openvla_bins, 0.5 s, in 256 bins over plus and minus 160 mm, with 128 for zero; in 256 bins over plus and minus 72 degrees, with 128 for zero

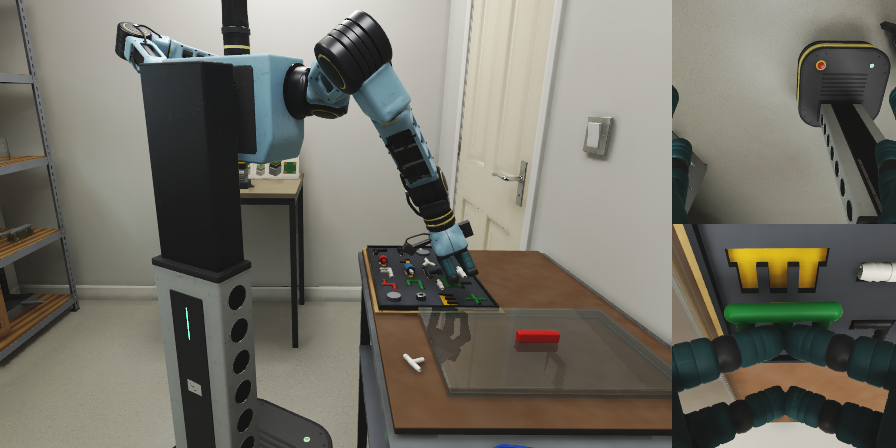R 266 121 888, 39 88 27, -1 -29 96, 0, tips 19 -8 109, 19 8 110, -19 6 108, -19 -5 108. L -335 -296 1455, -1 96 28, 87 15 -47, 112, tips 19 66 131, 19 -66 131, -19 -66 131, -19 66 131. Base. Camera 430, 1 -96 -29

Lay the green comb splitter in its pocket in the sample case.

127 133 129 128 128 128 1 128 128 129 128 128 127 128 128 128 128 128 128 129 128 128 128 128 128 255 128 128 128 128 128 128 128 128 128 128 128 128 128 128 128
